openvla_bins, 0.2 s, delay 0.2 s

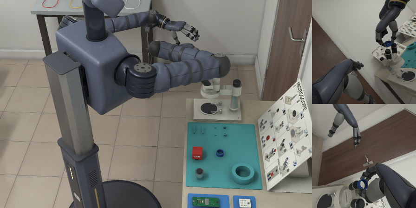R 170 -194 2011, 59 63 51, 58 -76 29, 24, tips 14 27 124, 22 66 125, 3 66 125, -10 43 56, -22 42 51. L 154 -306 2182, 59 76 26, -62 21 76, 96, tips 15 12 123, 21 -106 124, 4 -106 125, -13 -107 122, -28 -104 102. Base. Camera 2255, -3 -75 -66

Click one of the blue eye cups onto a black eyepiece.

129 129 129 128 129 127 25 128 128 128 128 128 128 128 128 128 128 128 128 128 128 128 128 128 128 128 128 128 255 128 128 128 128 128 128 128 128 128 128 128 128 128 128 128 128 128 128
